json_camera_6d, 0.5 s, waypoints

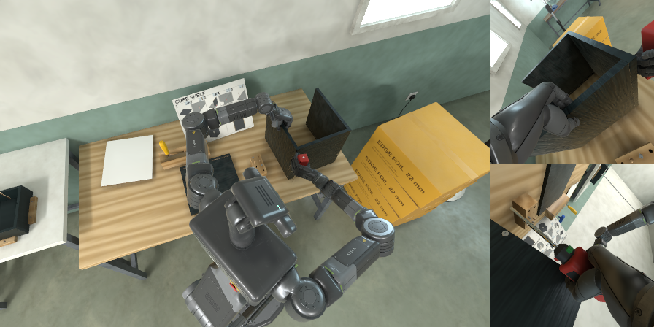R 246 -31 1213, -12 -85 51, -99 11 -5, 0, tips 18 38 119, 20 48 119, 5 43 119, -12 46 120, -28 60 109. L 185 -170 1271, 1 50 86, -96 23 -12, 8, tips 11 -31 124, 20 -55 125, 2 -54 125, -13 -52 121, -28 -51 109. Base. Camera 2033, -2 -51 -86
{"right": {"position": [0.246, -0.031, 1.213], "rotation": [0.017, 0.514, 0.857, -0.993, 0.112, -0.047], "gripper": 0.000, "thumb": [0.018, 0.038, 0.119], "index": [0.020, 0.048, 0.119], "middle": [0.005, 0.043, 0.119], "ring": [-0.012, 0.046, 0.120], "little": [-0.028, 0.060, 0.109]}, "left": {"position": [0.185, -0.170, 1.271], "rotation": [0.262, 0.832, -0.489, -0.965, 0.232, -0.123], "gripper": 0.008, "thumb": [0.011, -0.031, 0.124], "index": [0.020, -0.055, 0.125], "middle": [0.002, -0.054, 0.125], "ring": [-0.013, -0.052, 0.121], "little": [-0.028, -0.051, 0.109]}, "base": [0.000, 0.000, 0.000]}

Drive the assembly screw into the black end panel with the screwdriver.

{"right": {"position": [0.243, -0.038, 1.216], "rotation": [0.017, 0.515, 0.857, -0.992, 0.113, -0.048], "gripper": 0.000, "thumb": [0.020, 0.067, 0.105], "index": [0.019, 0.033, 0.114], "middle": [0.005, 0.043, 0.119], "ring": [-0.012, 0.045, 0.120], "little": [-0.027, 0.057, 0.109]}, "left": {"position": [0.190, -0.160, 1.264], "rotation": [0.248, 0.829, -0.502, -0.969, 0.219, -0.118], "gripper": 0.000, "thumb": [0.022, -0.078, 0.097], "index": [0.019, -0.028, 0.111], "middle": [0.005, -0.042, 0.119], "ring": [-0.012, -0.047, 0.118], "little": [-0.027, -0.050, 0.109]}, "base": [0.000, 0.000, 0.001]}
